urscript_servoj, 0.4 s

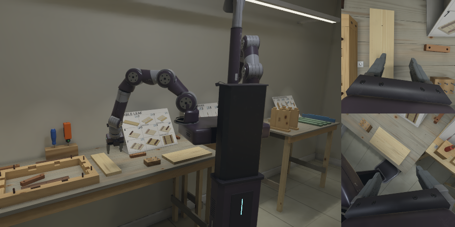R joints 15 -8 18 133 38 42 72, 314 -161 1152, 14 39 -91, 89 -45 -5, 94. L joints 64 43 34 86 80 24 47, 332 540 915, 45 2 -89, 11 -99 4, 64. Torso joints 818. Base. Camera -1034 649 1414, 93 -32 -20, -32 -95 2
servoj([0.2624, -0.1458, 0.3148, 2.3191, 0.6656, 0.7297, 1.2651]) # right
rq_move(0) # right
servoj([1.1121, 0.7432, 0.5873, 1.4979, 1.3946, 0.4148, 0.8138]) # left
rq_move(80) # left
set_torso([0.818])
set_base([0.000, 0.000, 0.0000])

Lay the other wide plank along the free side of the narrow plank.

servoj([0.2626, -0.1453, 0.3148, 2.3187, 0.6647, 0.7290, 1.2655]) # right
servoj([1.1374, 0.8801, 0.5834, 1.3211, 1.4975, 0.3693, 0.8254]) # left
set_base([0.000, 0.000, -0.0004])
